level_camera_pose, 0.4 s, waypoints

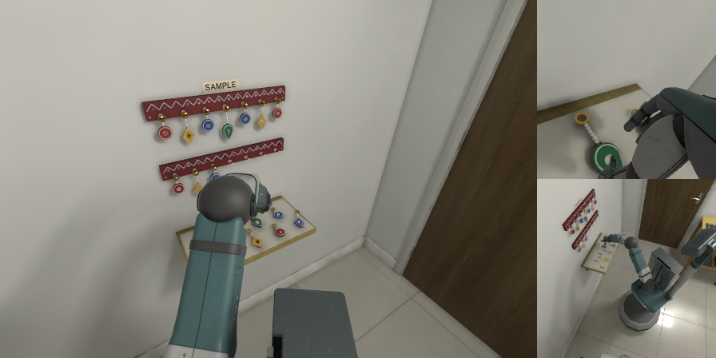R -43 653 769, -28 94 18, 53 0 85, 38, tips 16 10 124, 15 83 125, 7 43 74. Base. Head -86 32. Camera 1511, 0 53 85, 100 0 0
R489663442472594518553500585038t500500500i500500500m500500500 B500500500 E500500

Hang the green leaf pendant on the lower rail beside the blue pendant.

R487673444471594518552500585038 E501500
